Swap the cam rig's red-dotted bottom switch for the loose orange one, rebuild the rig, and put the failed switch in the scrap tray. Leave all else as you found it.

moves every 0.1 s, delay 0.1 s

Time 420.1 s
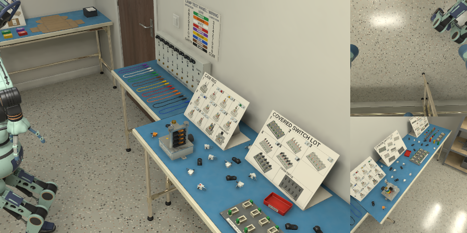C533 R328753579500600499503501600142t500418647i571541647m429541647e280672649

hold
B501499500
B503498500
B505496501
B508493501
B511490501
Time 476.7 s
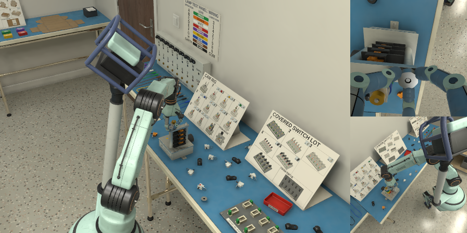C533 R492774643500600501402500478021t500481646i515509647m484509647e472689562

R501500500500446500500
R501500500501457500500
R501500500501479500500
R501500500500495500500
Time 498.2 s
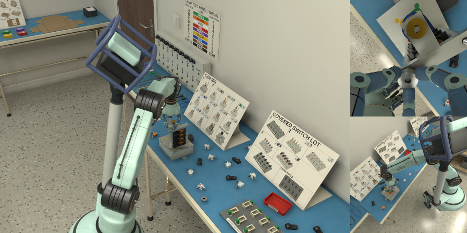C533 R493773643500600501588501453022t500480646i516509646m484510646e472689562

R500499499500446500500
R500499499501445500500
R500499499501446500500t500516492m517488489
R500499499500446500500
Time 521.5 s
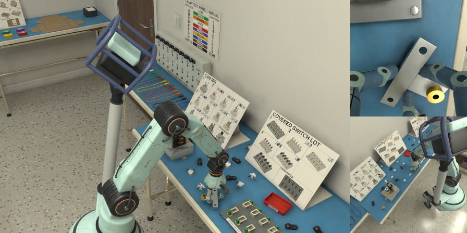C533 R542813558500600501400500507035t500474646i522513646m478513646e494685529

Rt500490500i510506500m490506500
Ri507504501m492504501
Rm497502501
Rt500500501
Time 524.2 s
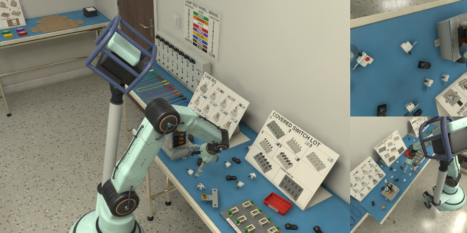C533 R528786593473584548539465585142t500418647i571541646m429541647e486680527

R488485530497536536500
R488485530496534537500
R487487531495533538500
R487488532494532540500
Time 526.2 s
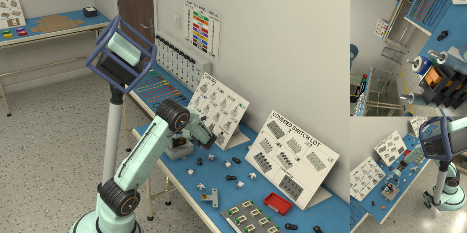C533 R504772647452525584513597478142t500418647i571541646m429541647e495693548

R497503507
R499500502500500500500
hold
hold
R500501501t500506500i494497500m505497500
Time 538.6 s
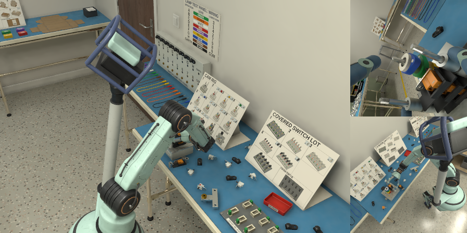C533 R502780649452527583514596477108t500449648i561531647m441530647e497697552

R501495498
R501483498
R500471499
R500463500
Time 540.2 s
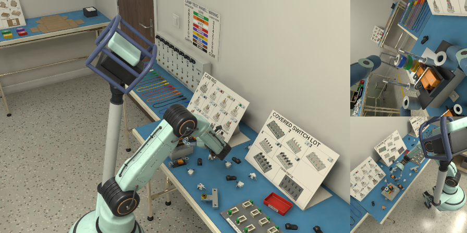C533 R524777630458526587511597477107t500449648i561529648m441528647e502695541

R528536477499503500500
R528537476499503500500
R526535478500503499500
R519532485
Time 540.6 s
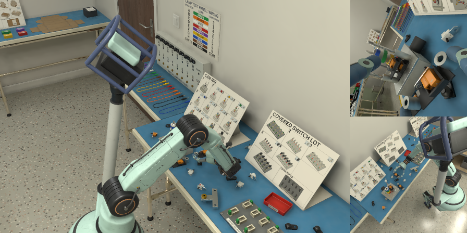C533 R536793620462526589510597476107t500449648i561529648m441528647e513706539

R511529491500502500500
R505524496
R501518499
R499511500
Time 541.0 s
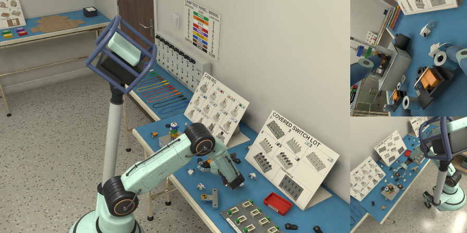C533 R541805617464526590510597476107t500449648i561529648m441528647e520715539

hold
R500500500
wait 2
Ri481493501m518493501
Rt500493501i487496502m512497502
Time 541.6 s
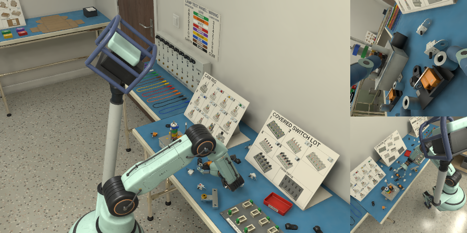C533 R541807617464526590510597476107t500449648i561529648m441528647e521717539

Rt500480501i500504502m498505502
Rt500472499i509512500m490514500
Rt500477497i511511498m489514498
Ri509509497m490510497
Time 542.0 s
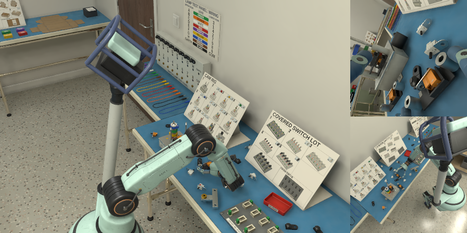C533 R541806617464526590510597476125t500431649i563533649m437533649e521717539

Rt500495499i503504498m496504498
Rm499501500
hold
hold
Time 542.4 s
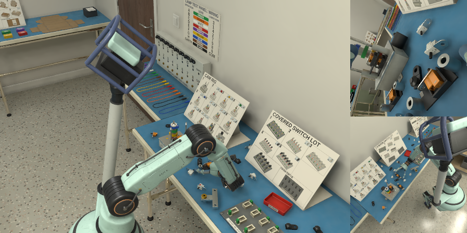C533 R541806617464526590510597476142t500417646i571541646m429542646e521717539

hold
Ri500500501m500499500
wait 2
R502489494
R502478491500499500500
R491475501500498500500
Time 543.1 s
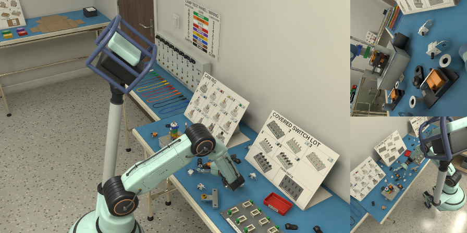C533 R541803615464526590510597476142t500417647i571541647m429541647e521716539

R477478517500497500500
R469481526500497500500
R465482529500496500500
R465483529500496500500
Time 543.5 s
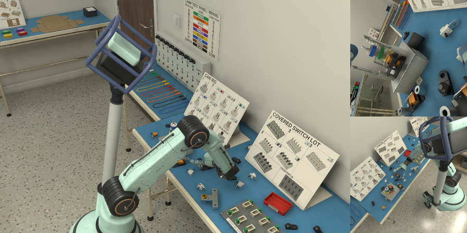C533 R531794623461526588511597476142t500417647i571541647m429541647e514708540

R466483529500496500500
R466484529500496500500
R465484529500496500500
R466485529500496500500
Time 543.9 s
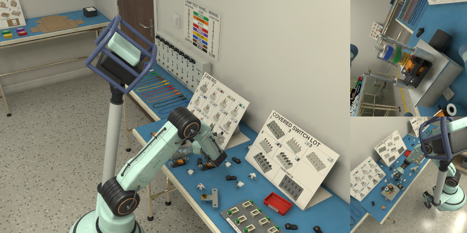C533 R516787635455526586512596477142t500417647i571541647m429541647e506701546

R468489528500497500500
R476501525500498500500
R485511519
R494510510
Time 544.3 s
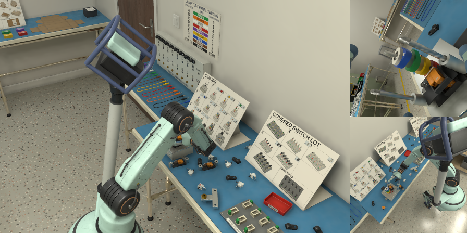C533 R503785647452527584513596477142t500417647i571541647m429541647e500699552

R499503503
hold
hold
R499501502t500506500i495497500m505497500
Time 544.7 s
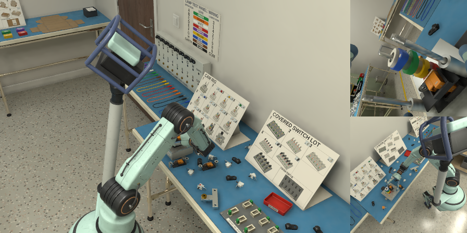C533 R502786649452526584513596477142t500417647i571541647m429541647e500701554

R498501503t500513500i490494500m511494500
R499501502501499501500
R500500501t500509499i492495499m509495499
R500500500500500500500t500506500i503502500m499501500
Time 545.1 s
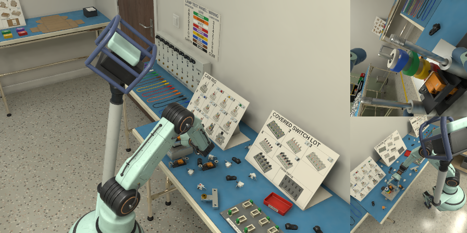C533 R502787650451525583513597478127t500430647i563536647m438535647e500702555

Rt500505500
Rt500505500
Rt500503500i499499500m502500500
Rt500497501i492496501m508496501
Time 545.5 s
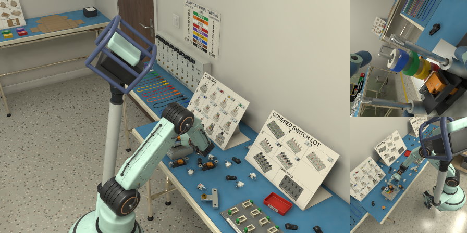C533 R502786649451526584513597478126t500437647i566538647m437536647e500702555

Rt500498500i497498500m503498500
Ri501501500m499500500
Rt500504500i500501500m501500500
Rt500501501i492496502m508496502
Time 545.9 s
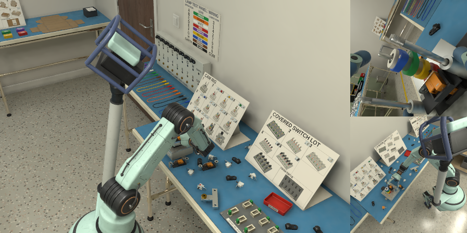C533 R502787650451526584513597478125t500435647i565537647m438535647e500702555

Rt500506501i484491503m516491502
Rt500509501i479488503m521489502
hold
hold
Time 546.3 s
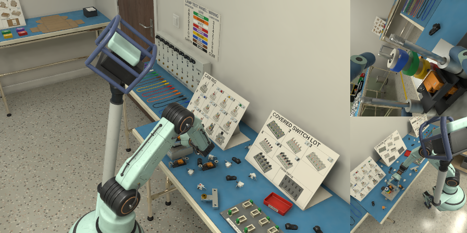C533 R502787649451526583513597478114t500443648i563532648m440530647e500702555

Rt500502500
Rm520494501
hold
hold
hold
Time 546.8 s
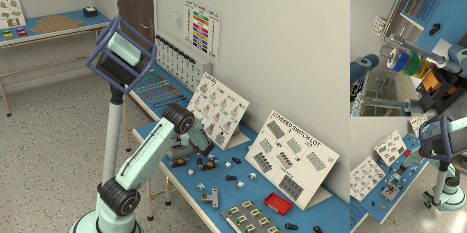C533 R502787649451526583513597478111t500446648i563530648m440529647e500702555

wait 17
R501499499
R502495498
R501481498
R501466499
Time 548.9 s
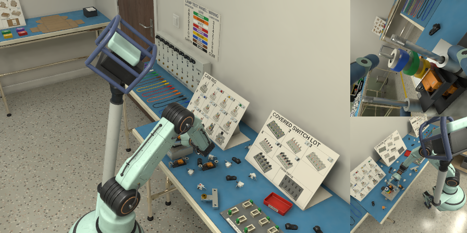C533 R502786649451526583513597478110t500446648i563530648m440528647e500701555

R501459499
R501458499
R501459499
R501460499
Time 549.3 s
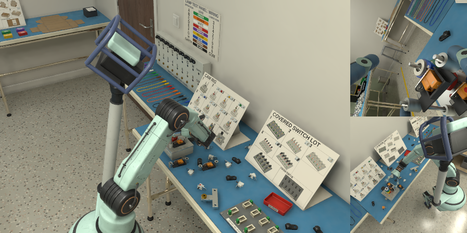C533 R502769649451526583513597478110t500446648i562530648m440528647e494692548

R503462496500501500500
R505470490500502500500
R511495479500504500500
R517521470500505500500
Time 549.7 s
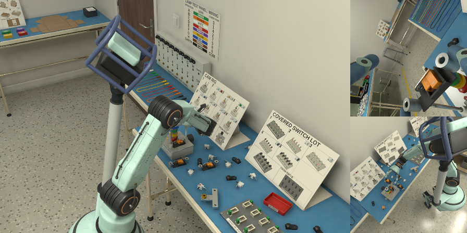C533 R504754646453526584513597477110t500446648i562530648m440528647e488685541

R519532466500506500500
R519535465500506500500
R519534464500506500500
R519534465500506500500
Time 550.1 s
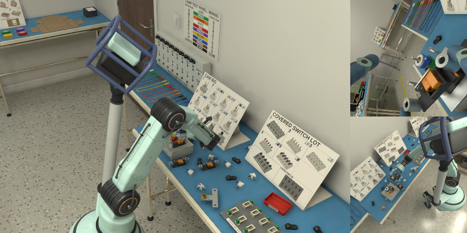C533 R512765632461526588511597476110t500446648i562530648m440528647e492686537

R519535465500506500500
R519534466499506500500
R519534466499506500500
R518534465500506500500
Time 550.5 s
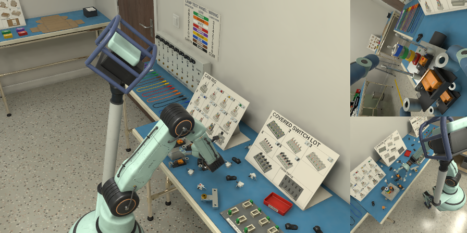C533 R520780617469526592508597476110t500446648i562530648m440528647e500691534

R518533465500506500500
R518533467500506500500
R513532476500505500500
R508528487
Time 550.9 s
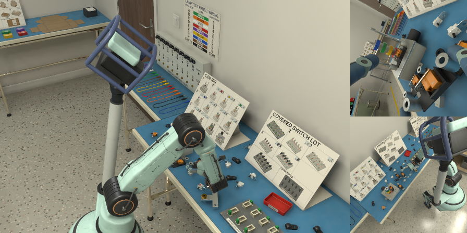C533 R529795602478525594506597476110t500446648i562530648m440528647e511700530

R503524494499501500500
R501520498
R500511500
hold
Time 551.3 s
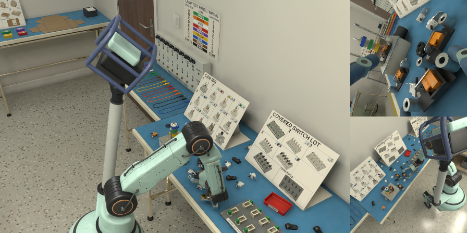C533 R531806598480525595505597475110t500446648i562530648m440528647e518708529

hold
R500500500
Ri482493502m518493501
Rt500494501i488497502m512497502
Rt500482501i500504502m500507503
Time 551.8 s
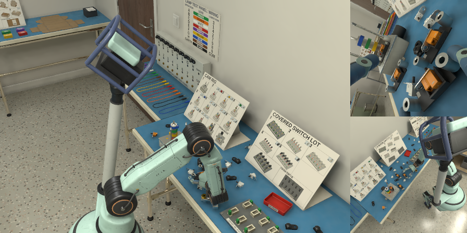C533 R531807598480526595505597475110t500446648i563529648m440526647e518708529

Rt500476499i507511499m490514500
Rt500479497i509510498m488511498
Ri507508497m491508497
Rt500495499i503504499
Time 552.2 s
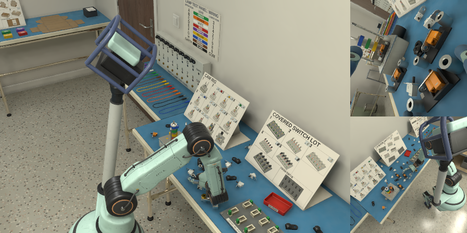C533 R531807598480526595505597475142t500421647i570538647m430539647e518708529

Rm500502500
hold
hold
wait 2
R502488493
